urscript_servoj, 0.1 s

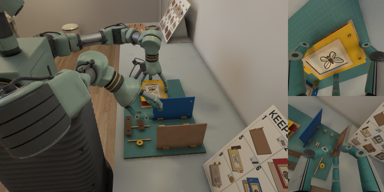R joints 128 41 -113 137 -142 90 -17, 497 -171 181, 72 0 -70, 0 -100 0, 27, tips 0 -21 146, 19 11 147, -18 10 146. L joints 85 30 -76 95 -139 127 108, 522 146 44, 0 0 -100, 0 100 0, 130, tips 0 72 147, 62 -36 147, -64 -37 147. Torso joints 222. Base. Camera 442 -667 626, 4 79 -62, 100 -7 -2
servoj([2.2398, 0.7208, -1.9791, 2.3860, -2.4768, 1.5701, -0.2912]) # right
rq_move(207) # right
set_thumb([0.000, -0.021, 0.146]) # right
set_index([0.019, 0.011, 0.147]) # right
set_middle([-0.018, 0.010, 0.146]) # right
servoj([1.4897, 0.5312, -1.3260, 1.6521, -2.4192, 2.2245, 1.8811]) # left
rq_move(22) # left
set_thumb([0.000, 0.072, 0.147]) # left
set_index([0.062, -0.036, 0.147]) # left
set_middle([-0.064, -0.037, 0.147]) # left
set_torso([0.222])
set_base([0.000, 0.000, 0.0000])

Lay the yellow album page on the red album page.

rq_move(206) # right
set_middle([-0.019, 0.010, 0.146]) # right
servoj([1.4745, 0.5312, -1.3262, 1.6533, -2.4252, 2.2129, 1.8871]) # left
rq_move(49) # left
set_thumb([0.000, 0.067, 0.148]) # left
set_index([0.049, -0.032, 0.149]) # left
set_middle([-0.050, -0.031, 0.150]) # left
set_base([0.000, 0.000, -0.0002])
